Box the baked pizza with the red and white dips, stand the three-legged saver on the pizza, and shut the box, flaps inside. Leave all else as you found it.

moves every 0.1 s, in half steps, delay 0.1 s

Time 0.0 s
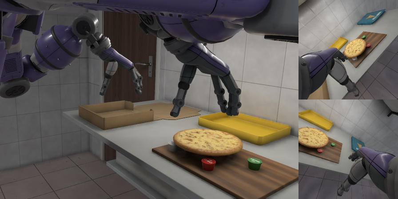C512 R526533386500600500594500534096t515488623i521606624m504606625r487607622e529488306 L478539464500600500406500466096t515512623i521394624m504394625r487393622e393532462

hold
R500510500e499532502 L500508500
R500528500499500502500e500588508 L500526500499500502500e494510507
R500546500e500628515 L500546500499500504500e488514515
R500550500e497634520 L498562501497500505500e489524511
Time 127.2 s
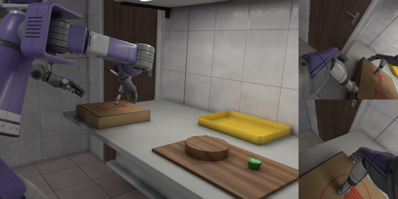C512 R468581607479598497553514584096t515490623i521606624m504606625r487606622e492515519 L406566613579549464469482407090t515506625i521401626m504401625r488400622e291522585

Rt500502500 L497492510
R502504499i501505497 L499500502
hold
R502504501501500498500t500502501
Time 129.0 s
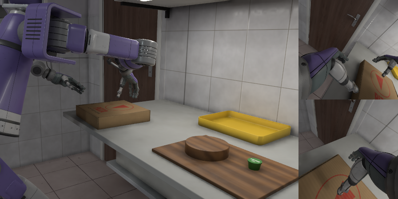C512 R471568601481598498553512584096t516489623i521606624m504606625r487606622e498508510 L405564615579549463468481407090t515506625i521401626m504401625r488400622e290521585

R518472401e530482404
R520476396e526480395
R520476394
R518478393
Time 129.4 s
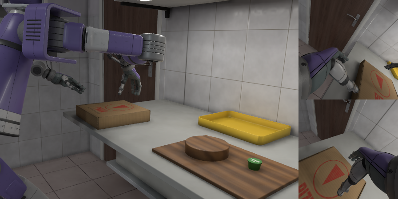C512 R475561580481598498553512584096t515488623i521606624m504606625r487606622e503504488 L405565615579549463469481407090t515506625i521401626m504401625r488400622e290521586

R517476399
R514482417
R512486439
R506494471
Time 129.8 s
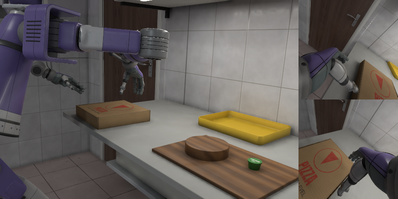C512 R478557560481598498553512584096t515488623i521606624m504606625r487606622e502502468 L405564615579549464469482407090t515506625i521401626m504401625r488400622e290521586

hold
hold
hold
hold
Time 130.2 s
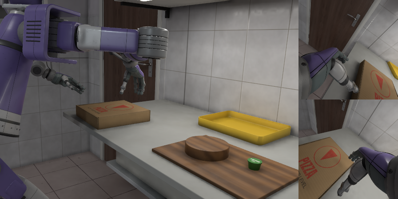C512 R479556558480598498553513584096t515488623i521606624m504606625r487606622e502501467 L405564615579549464469481407090t515506625i521401626m504401625r488400622e290521586

hold
hold
hold
hold
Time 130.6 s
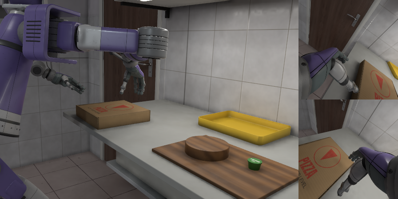C512 R479556558480598498553513584096t515488623i521606624m504606625r487606622e502501467 L405564615579549464469481407090t515506625i521401626m504401625r488400622e290521586

hold
hold
hold
hold
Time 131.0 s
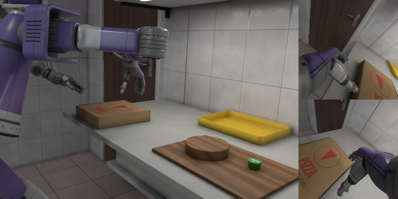C512 R479556558480598498553513584096t515488623i521606624m504606625r487606622e502501467 L405564615579549464469481407090t515506625i521401626m504401625r488400622e290521586

done
